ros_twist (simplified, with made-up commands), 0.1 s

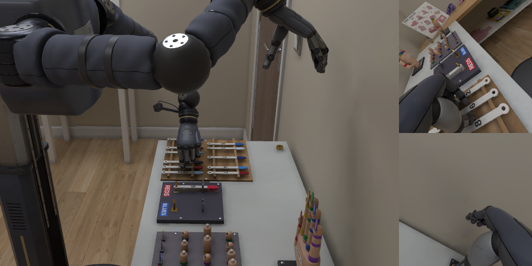R 608 -50 425, 0 0 -100, 100 0 0, 96, tips 15 -12 123, 21 106 124, 4 106 125, -13 107 122, -28 104 102. L 333 160 18, 1 -9 -100, -6 99 -9, 7, tips 15 -31 125, 15 -62 126, 7 -44 74, -10 -40 66, -21 -40 59. Camera 449 -951 699, -5 89 -45, 100 6 0

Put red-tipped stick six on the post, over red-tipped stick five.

right_twist: {linear: {x: 0.000, y: 0.000, z: 0.000}, angular: {x: 0.00, y: 0.00, z: 0.00}}
right_gripper: {position: 0.096}
right_thumb: {thumb_x: 0.000, thumb_y: 0.000, thumb_z: 0.000}
right_index: {index_x: 0.000, index_y: 0.000, index_z: 0.000}
right_middle: {middle_x: 0.000, middle_y: 0.000, middle_z: 0.000}
right_ring: {ring_x: 0.000, ring_y: 0.000, ring_z: 0.000}
right_little: {little_x: 0.000, little_y: 0.000, little_z: 0.000}
left_twist: {linear: {x: 0.000, y: 0.000, z: 0.000}, angular: {x: 0.00, y: 0.00, z: 0.00}}
left_gripper: {position: 0.007}
left_thumb: {thumb_x: 0.000, thumb_y: 0.000, thumb_z: 0.000}
left_index: {index_x: 0.000, index_y: 0.000, index_z: 0.000}
left_middle: {middle_x: 0.000, middle_y: 0.000, middle_z: 0.000}
left_ring: {ring_x: 0.000, ring_y: 0.000, ring_z: 0.000}
left_little: {little_x: 0.000, little_y: 0.000, little_z: 0.000}
